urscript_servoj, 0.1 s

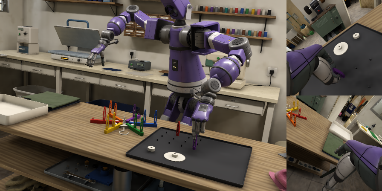R joints 20 116 -35 121 99 -16 3, 371 -389 222, 0 0 -100, 95 30 0, 96, tips 15 -12 123, 21 106 124, 4 106 125, -13 107 122. L joints 91 79 -113 78 58 -25 55, 444 566 67, -1 0 -100, -89 -46 1, 13, tips 15 -26 124, 15 -66 126, 6 -43 74, -10 -40 66. Torso joints 507. Base. Camera 1404 1348 489, -63 -75 -22, -78 62 9
servoj([0.3534, 2.0272, -0.6051, 2.1139, 1.7267, -0.2869, 0.0438]) # right
rq_move(0) # right
set_thumb([0.015, -0.012, 0.123]) # right
set_index([0.021, 0.106, 0.124]) # right
set_middle([0.004, 0.106, 0.125]) # right
set_ring([-0.013, 0.107, 0.122]) # right
servoj([1.5931, 1.3834, -1.9667, 1.3681, 1.0145, -0.4348, 0.9657]) # left
rq_move(220) # left
set_thumb([0.015, -0.026, 0.124]) # left
set_index([0.015, -0.066, 0.126]) # left
set_middle([0.006, -0.043, 0.074]) # left
set_ring([-0.010, -0.040, 0.066]) # left
set_torso([0.507])
set_base([0.000, 0.000, 0.0000])

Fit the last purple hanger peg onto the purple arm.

servoj([1.5721, 1.3698, -1.9671, 1.3519, 0.9961, -0.4152, 0.9919]) # left
rq_move(234) # left
set_thumb([0.015, -0.029, 0.124]) # left
set_index([0.016, -0.060, 0.126]) # left
